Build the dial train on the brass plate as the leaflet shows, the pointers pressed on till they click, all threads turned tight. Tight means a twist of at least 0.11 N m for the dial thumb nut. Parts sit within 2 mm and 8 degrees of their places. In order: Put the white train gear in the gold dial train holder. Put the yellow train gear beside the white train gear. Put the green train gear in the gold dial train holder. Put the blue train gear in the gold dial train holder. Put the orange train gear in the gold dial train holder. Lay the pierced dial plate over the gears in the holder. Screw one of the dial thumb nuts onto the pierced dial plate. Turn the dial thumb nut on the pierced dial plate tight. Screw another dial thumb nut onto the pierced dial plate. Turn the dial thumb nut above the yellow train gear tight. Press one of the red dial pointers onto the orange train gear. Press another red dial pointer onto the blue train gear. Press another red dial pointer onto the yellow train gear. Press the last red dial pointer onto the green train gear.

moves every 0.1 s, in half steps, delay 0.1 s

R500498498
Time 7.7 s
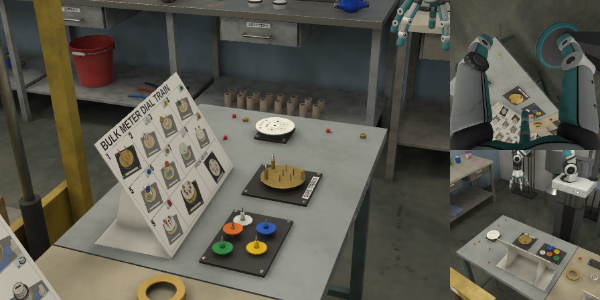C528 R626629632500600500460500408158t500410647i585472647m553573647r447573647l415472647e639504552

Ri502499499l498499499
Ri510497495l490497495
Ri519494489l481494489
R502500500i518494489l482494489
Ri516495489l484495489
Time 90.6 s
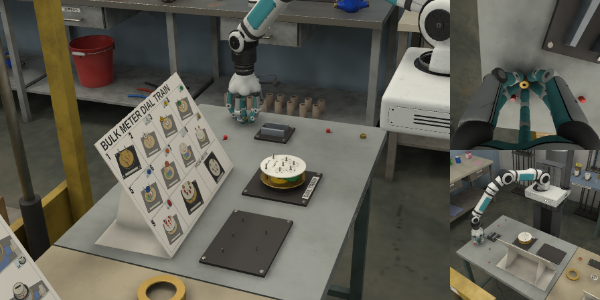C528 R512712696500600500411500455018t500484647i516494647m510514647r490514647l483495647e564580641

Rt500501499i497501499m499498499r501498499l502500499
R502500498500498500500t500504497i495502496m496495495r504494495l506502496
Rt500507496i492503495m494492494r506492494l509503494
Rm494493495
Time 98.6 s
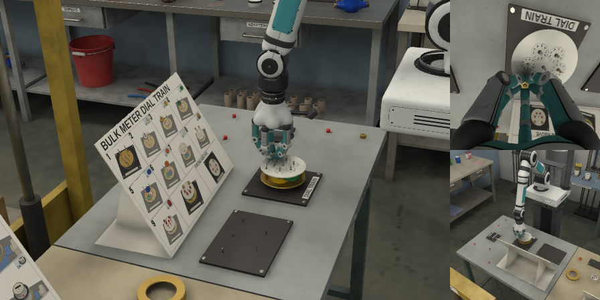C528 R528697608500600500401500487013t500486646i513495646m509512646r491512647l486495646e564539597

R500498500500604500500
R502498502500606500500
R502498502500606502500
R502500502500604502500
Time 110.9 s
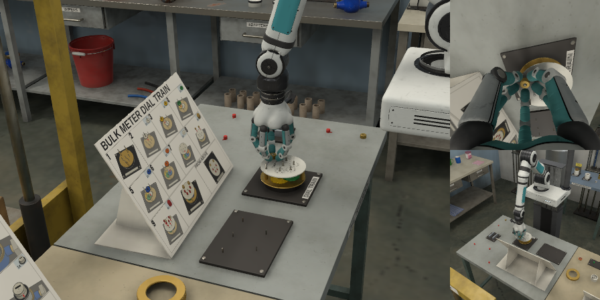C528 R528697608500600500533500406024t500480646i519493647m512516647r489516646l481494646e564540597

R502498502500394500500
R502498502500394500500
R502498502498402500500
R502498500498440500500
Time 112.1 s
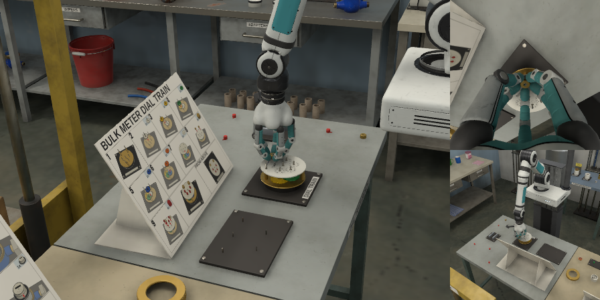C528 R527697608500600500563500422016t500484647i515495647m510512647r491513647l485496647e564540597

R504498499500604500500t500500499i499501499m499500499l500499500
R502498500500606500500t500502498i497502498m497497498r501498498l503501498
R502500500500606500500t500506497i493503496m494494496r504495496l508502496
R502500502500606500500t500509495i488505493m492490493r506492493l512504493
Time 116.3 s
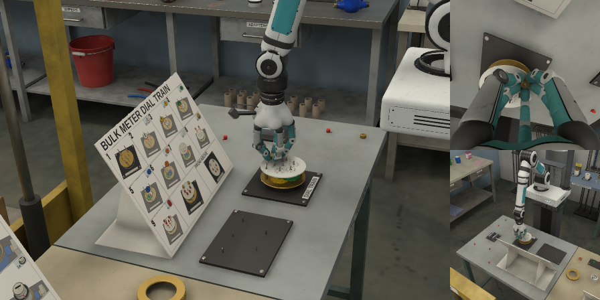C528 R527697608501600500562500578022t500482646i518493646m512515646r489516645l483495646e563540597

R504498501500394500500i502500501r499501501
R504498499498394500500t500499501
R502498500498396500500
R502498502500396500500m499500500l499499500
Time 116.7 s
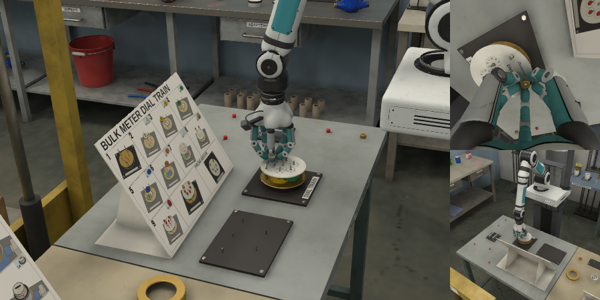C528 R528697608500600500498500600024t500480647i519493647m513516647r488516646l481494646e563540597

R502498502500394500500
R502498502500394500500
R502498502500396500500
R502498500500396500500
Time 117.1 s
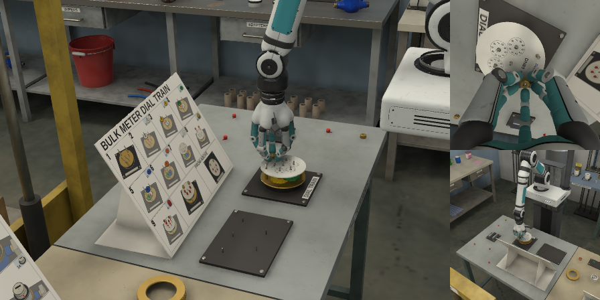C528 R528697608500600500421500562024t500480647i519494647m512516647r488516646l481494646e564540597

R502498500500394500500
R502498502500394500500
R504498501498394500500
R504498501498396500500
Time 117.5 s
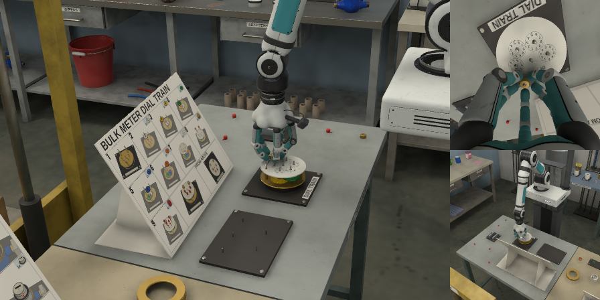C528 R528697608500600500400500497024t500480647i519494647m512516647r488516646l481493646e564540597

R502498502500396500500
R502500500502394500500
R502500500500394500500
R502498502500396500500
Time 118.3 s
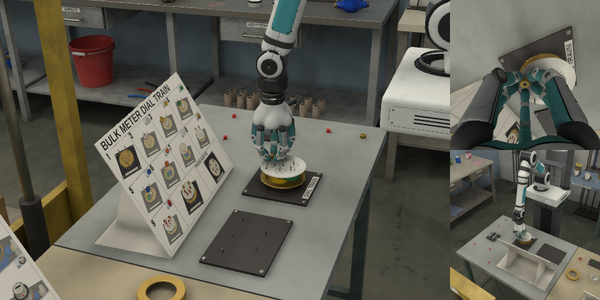C528 R527697608500600500504500400024t500480647i519494647m512516647r488516646l481493646e564540597

R502498502500396500500
R502498502500394500500
R502498502500394500500
R504498501500402500500
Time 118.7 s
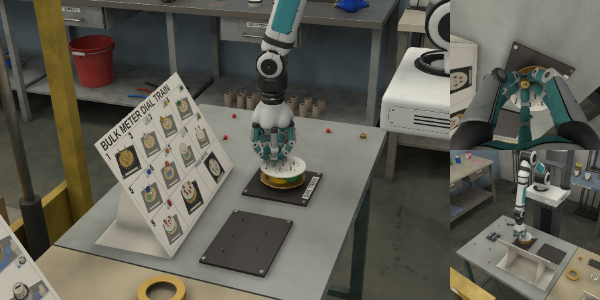C528 R527697608500600501580500440024t500480647i519494647m512516647r488516646l481493646e564540597

R504498499500440500500
R502498500498478500500
hold
hold
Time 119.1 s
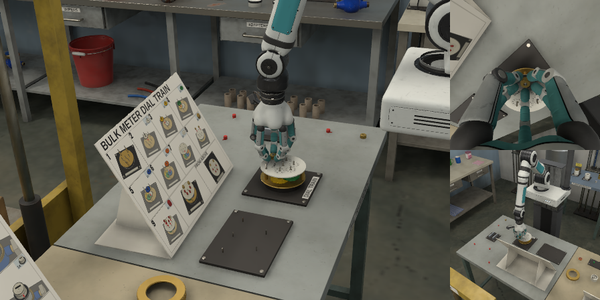C528 R528697608500600500590499456024t500480647i519494647m512516647r488516646l481493646e564540597

R502500502500502502500t500503500i498501500m499498500r501499501l501500501
R502500502500512502500t500506500i495502500m497495500r503496501l504502501
R504498501500548500500r503496500l508503500
R504498501500584500500t500506499i494502499m496495499r504495499l506502499
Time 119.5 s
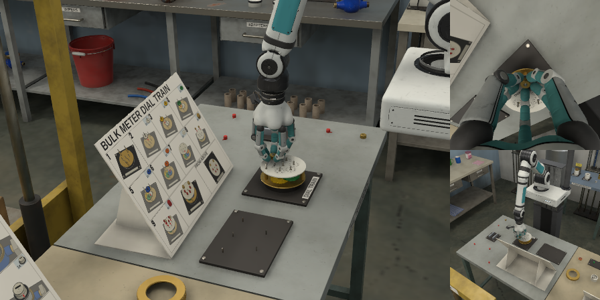C528 R527697608500600500581500442017t500484647i516495647m510513647r490514647l483495647e564540597

R502498500500600500500t500501499i494502499m499499499r504495499l506502499
R502500500500604500500t500504498i495502497m496496497r503495497l504501497
R502500500500606500500t500508496i491504495m493492495r505492495l509502495
R502500502500606500500t500510495i488505492m491490493r506490493l511503493
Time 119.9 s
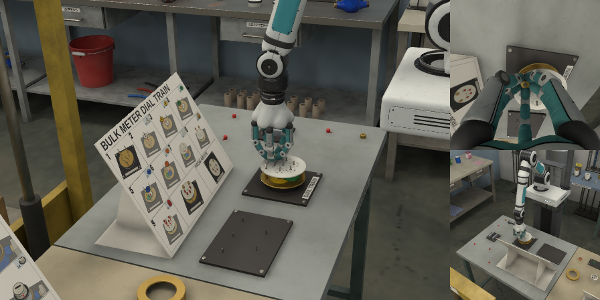C528 R527697608500600500518500402014t500485647i514494647m509512647r492512647l486496647e563540597

R502498502500606500500
R502498500500606500500m493490493
R502498500500606500500
R502498500500606500500i490506494
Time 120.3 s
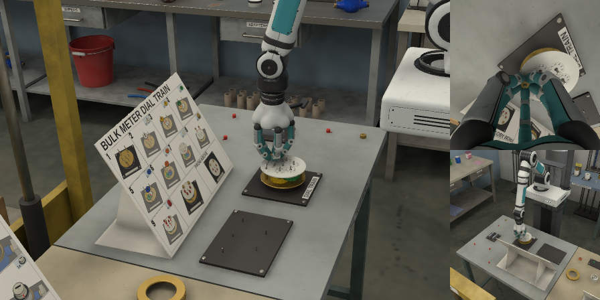C528 R528697608500600500434500424013t500486647i514494647m509511646r492512647l486496646e563540597

R502498500500604500500
R502498500500604500500
R502498500500606502500
R502498500500606502500
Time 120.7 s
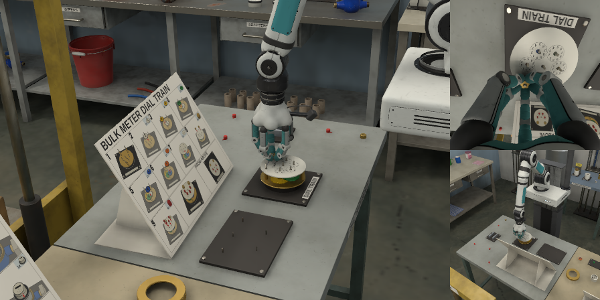C528 R528697608500600501400500493013t500486647i514495647m508512646r492512647l486496646e563540597

R502498500500606500500
R502498500500606500500m494491494r506490493
R502498500500606500500
R502498500500606502500
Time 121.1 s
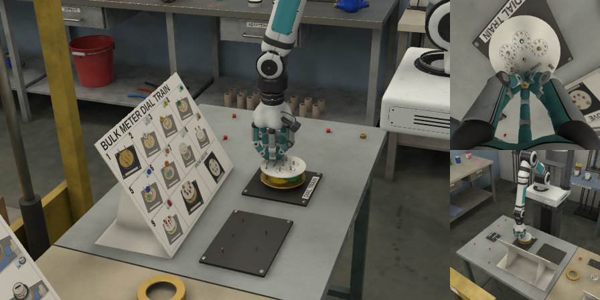C528 R528697608501600501419500559013t500486647i514495646m508512646r492512647l486496646e563540597

R502498500500606502500
R502498500500604502500
R502498500498604500500m495489494l511502494
R502498500498606500500
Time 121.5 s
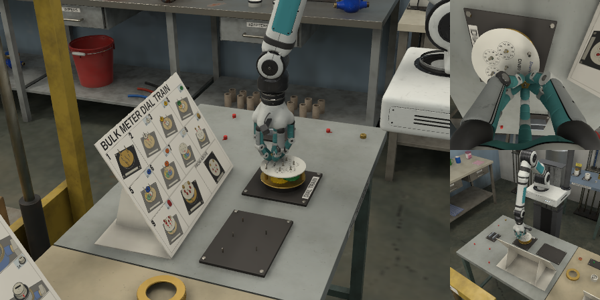C528 R528697608500600500484500599013t500486647i514496646m509512647r491512647l486496646e563540597

R502498502500606500500
R502498502502606500500
R502498500500606502500
R502498500500606502500
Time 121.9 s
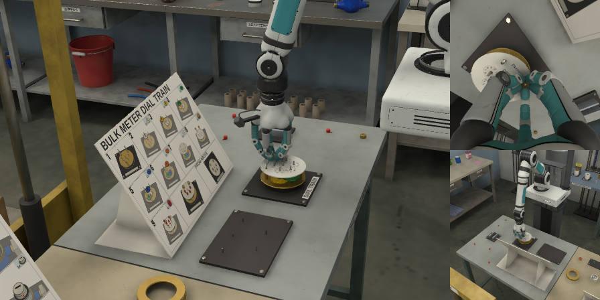C528 R528697608500600500567500574013t500486647i514495647m509512647r492512646l487496646e563540597

R502498502500606500500
R502498502500604500500
R502498502500604500500
R502498502500598500500
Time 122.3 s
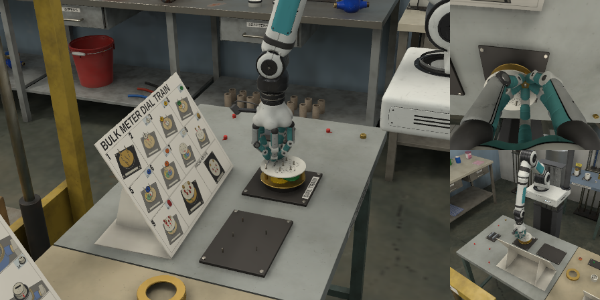C528 R527697608500600500599500514013t500486647i514495647m509512647r492512646l486496646e563540597

R502498500500562500500
R502498500500524500500
Rt500507496i491505494m495491495r505491495l508502496
Ri492505495m495492495r504492495l507502496
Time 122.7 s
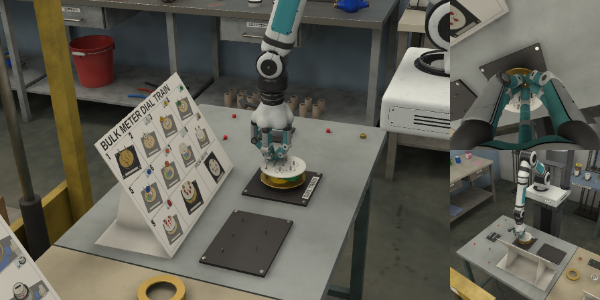C528 R527697608500600500599500486013t500486647i514495647m509512647r492512646l486496646e563540597

Rt500505498i494504497m497494497r503494497l505501498
R504498501500498500500t500502499i498501499m499498499r501498499l502500499
R504496501500490500500t500499500i500499500m501500500r500501500l500499500
R502498502500454500500
R502498502500416500500i501500499m501501499r500501499l500500499
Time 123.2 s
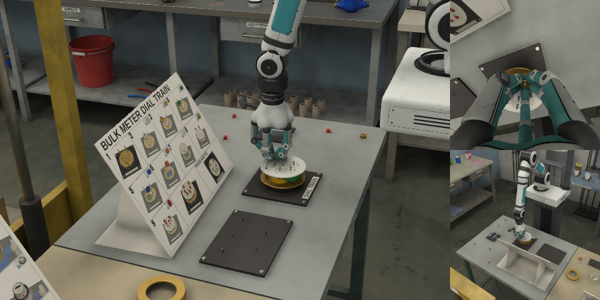C528 R527697608501600500600499510016t500484647i515494647m510513647r491513647l485494647e563540597

R502498500500400500500t500499499r499501499l499500499
R502498500500396500500t500497500i503499500m502503500r498502500l497500500
R502498502498396500500t500495500i504499500m502504500r497503500l495499500
R502496502498396500500l496499500
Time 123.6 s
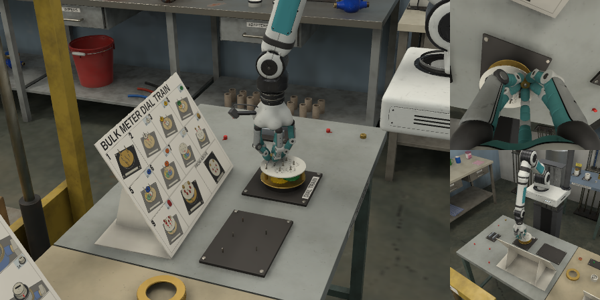C528 R527697608500600500571500570022t500482647i517494647m512515647r489515646l483494646e563540597

R502498502500396500500m500501500r499501500
R504498499500396500500
R504498499500396500500
R502498502500398500500
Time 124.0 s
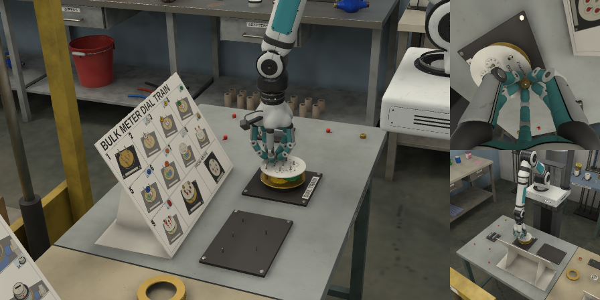C528 R528697608500600501501499600025t500479647i519494646m512516647r488516646l481493646e564540597

R502498502498398500500
R502498502498396500500
R502498502500396500500
R502498502500396500500
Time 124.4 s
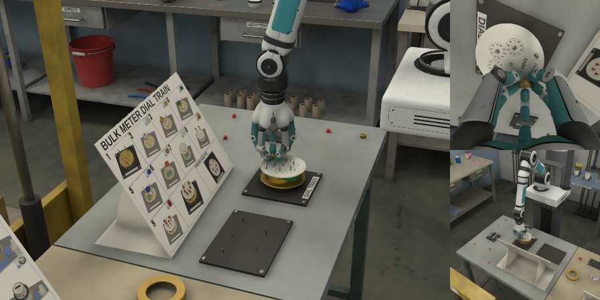C528 R528697608500600500431500572025t500479647i520494646m512516647r488516646l481493646e564540597

R502498500500396500500
R502500502500396500500
R502500502500396500500
R502498502500398500500
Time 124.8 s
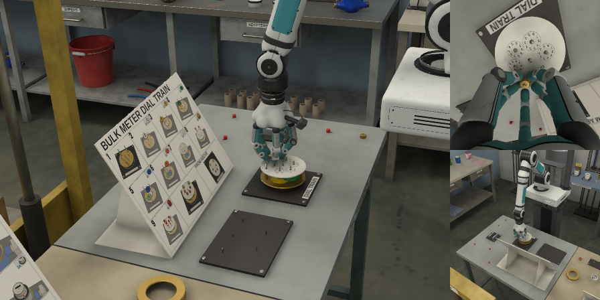C528 R528697608500600500400500502025t500479647i520494646m512516647r488516646l481493646e563540597

R502498500500398500500
R502498500500396500500
R502498502500396500500
R502498502500396500500
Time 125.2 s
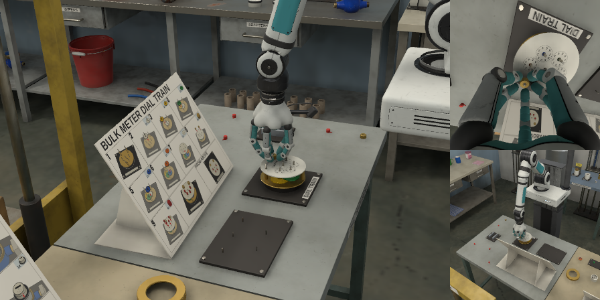C528 R527697608500600500427500432025t500479647i520494646m512516647r488516646l481493646e564540597

R504498501500396500500
R504498499500396500500
R502498500500396500500
R502498502500396500500
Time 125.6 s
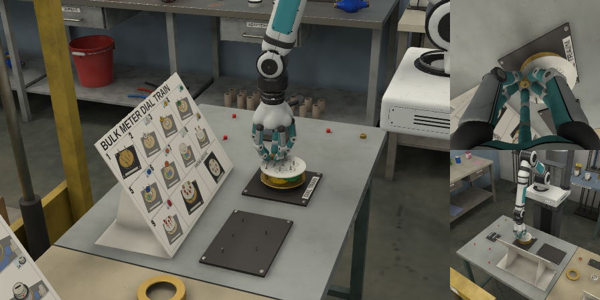C528 R527697608500600500506500400025t500479647i520494646m512516647r488516646l481493646e564540597

R502498502500398500500
R502498502500398500500
R502498500500396500500
R502500500500422500500
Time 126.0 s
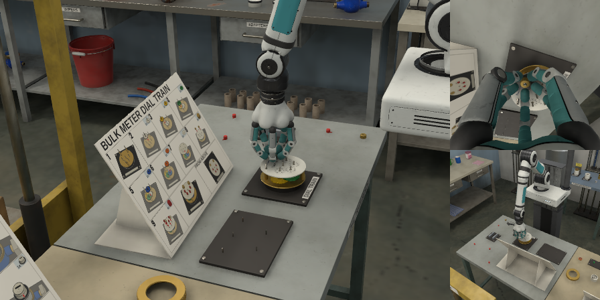C528 R527697608500600500567500426025t500479647i520494646m512516647r488516646l481493646e564540597

R502500502500466500500
R502498502
hold
Rt500501500
Rt500504500i497501500m498497500r502497500l503501500
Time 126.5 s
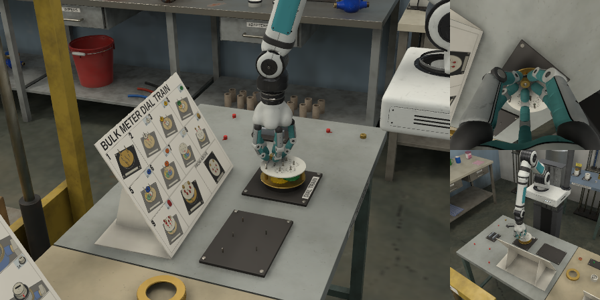C528 R527697608500600501578500437025t500480647i520494646m512516647r488516646l481493646e563540597

R502500502498502500500t500506500i493502500m497496500r504494500l506502500
R502500502500530500500t500506500m497496500r503496500l509503500
R502500502500570500500t500506500i495502500m497496500r503496500l504502500
R504500499500596502500t500501500i500501500m497496500r500499500l502501500
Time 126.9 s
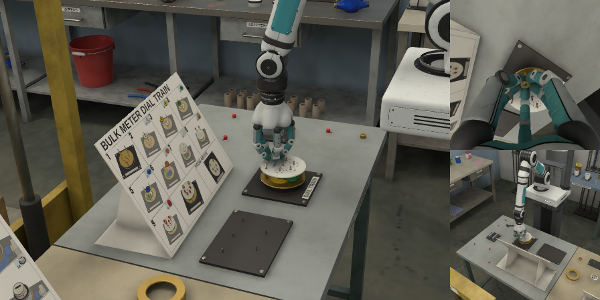C528 R527697608500600500552500414015t500485648i515495648m510513648r491513647l486496647e563540597

R504500499500604502500t500504497i494503496m496496497r503495497l504501497
R504500499500604500500t500507495i490504494m494493494r506491494l509502495
R502502502500604500500t500510494i486505492m492491492r508489492l512503492
R502500502500604500500i487504493r507490493
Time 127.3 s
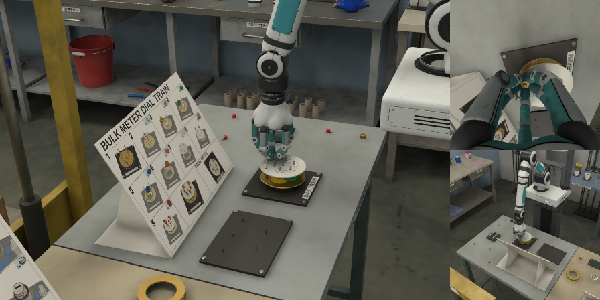C528 R527698608500600500486500401013t500486647i514495647m509511646r492512646l487496646e563540597

R502500500500604500500i488504493
R502500500500604500500l511503494
R504500499500604500500
R502500500500604500500
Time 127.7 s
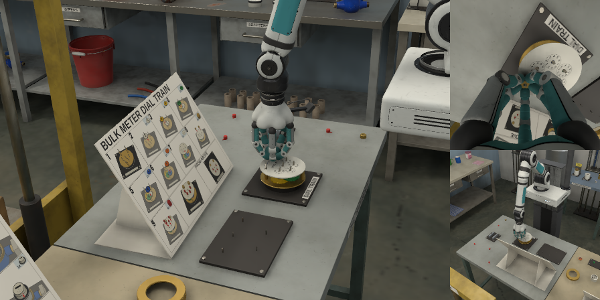C528 R528698608500600500420501440013t500486646i514495646m509511646r492511646l487495646e563540597

R502500500500604502500
R502500500500604502500
R502500500500604500500
R502500500498604500500
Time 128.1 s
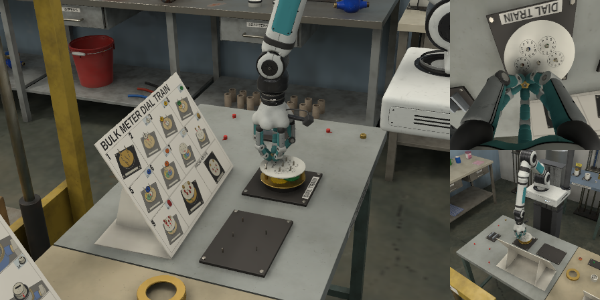C528 R528698608501600501401501513013t500486646i514495646m509511646r491512646l487495646e563540597

R502500500500604502500
R502500500500604502500
R502500500500604502500
R502500500500604500500
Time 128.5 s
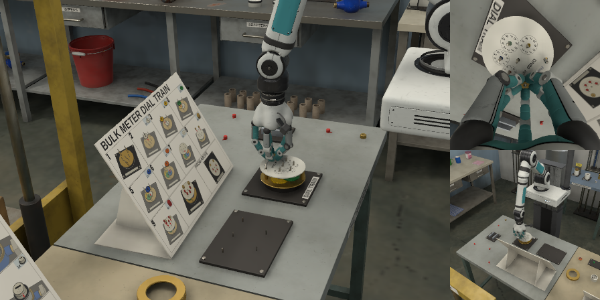C528 R528698608500600500439500579013t500486646i513494646m510511646r493513646l486497646e563540597

R502500500500604500500m490493494r505489494l512499494
R502500500500604502500
R502500500500578502500i491508494m488494494r503487494l513496494
R502500502500536500500
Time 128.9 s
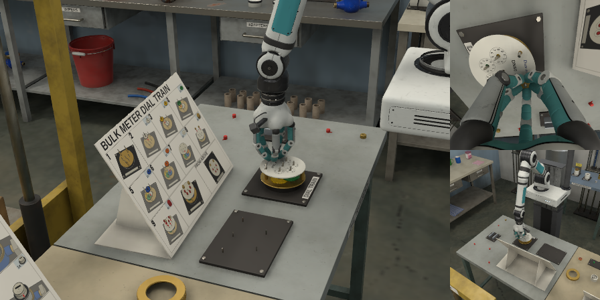C528 R528698608500600500504500600013t500486646i512492646m511510646r495514646l486497646e563540597

Ri492510495r500485494l513497494
Ri492511495m487495494
Rm487495493r499484493
Rt500509495i491512493m486493492r500483492l514500492
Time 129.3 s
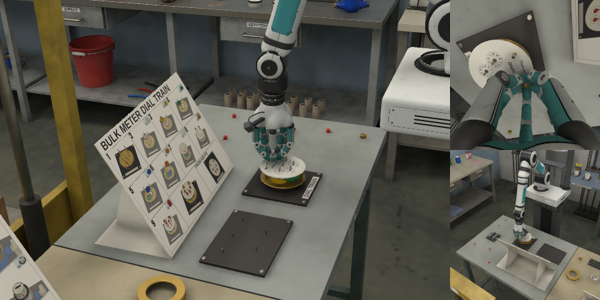C528 R528698608501600500508500600013t500486646i512492646m510511646r494513646l487495646e563540597

R502500502500502500500i491513493r500483492
R502500502500526500500r500483492
R502500502500564502500i492513493
R502500502500590502500
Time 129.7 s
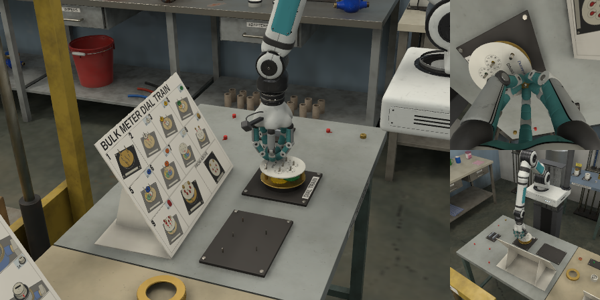C528 R528698608500600500530500596013t500486646i512493646m509511646r494513646l487495646e563540597

R502502502500598500500
R502502502500598500500
R504502499500600500500
R504502499500600502500
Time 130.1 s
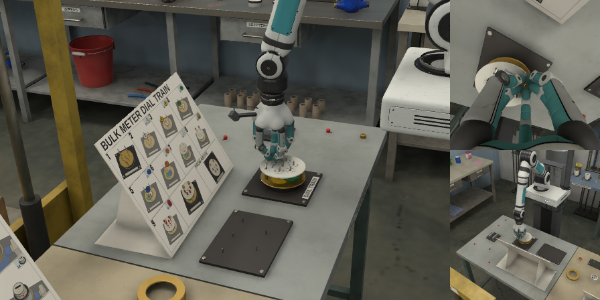C528 R528698608500600500586499552013t500486646i514498646m509511646r494513646l486496646e563540597

R502502500500600502500
R502502500500578500500i489507493m486495493r500483492l515498492
R502502500500538500500t501510495i489503494l516498492
hold
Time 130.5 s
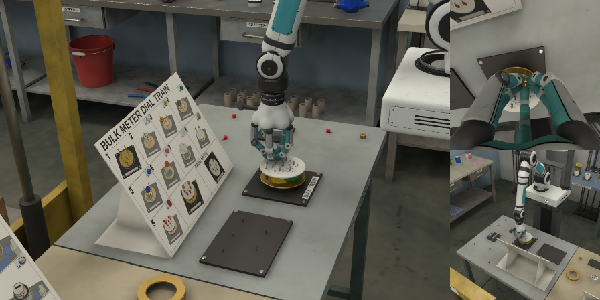C528 R527698608500600500600500501013t500486646i515499646m510511646r489509646l487495646e563540597

R502502502500502500500t501509495i487504493r506488492l514500493
hold
R504500501t500505498i493502497m493496497r504494497l507500497
R504496499t500500501i500501500m500499500r500499500l501500500
R504496499t500499500i501500500m500501500r499500500l499500500
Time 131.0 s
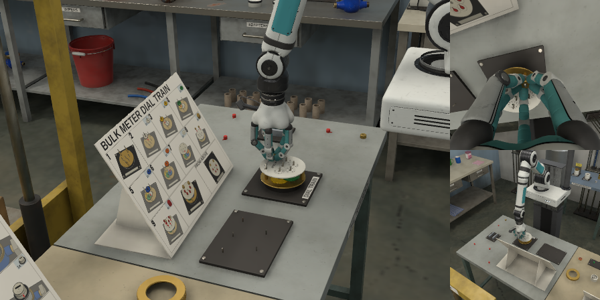C528 R528697608500600500600500501015t500485647i516497647m512511647r490511647l486496646e563540597

Rm500501499r499500499
Rt500499499i500500499m499501499r499500499l499499499
Ri501500499m500501499r499501499
Rt500497499i503500499m501504500r498503500l497498500
R504494501t500499499i502500499m500502500r499501500l499499500
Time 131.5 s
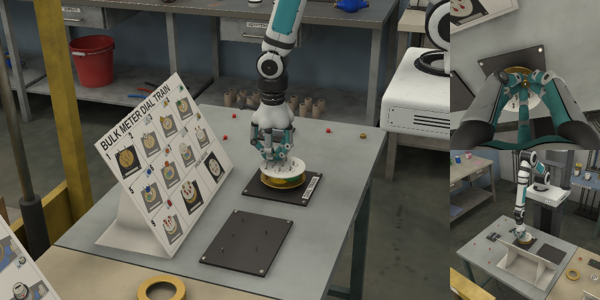C528 R528697608500600500600500501018t500483646i518497646m512513646r488511646l485495646e563540597

R502486502t500496500i504499500m502504501r498504501l495499501
R505476503t500496500i503497500r498505500l495499500
R516468512500496500500t500496501m501503501r499505501
R532466523500490500500m500502500
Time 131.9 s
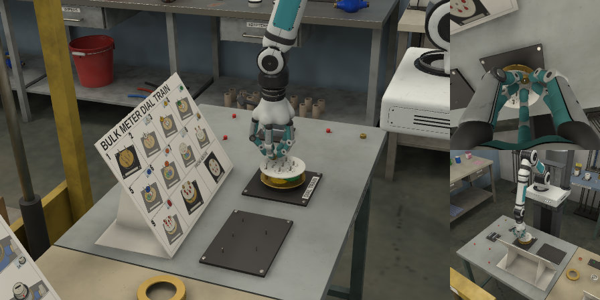C528 R529693609500600500600500502027t500479646i521495646m513517647r486516646l480493646e567536597

R553472538500482500500i501498501r500502501l498500501
R569482552500476500500
R578490559500468500500
R583494562500462500500
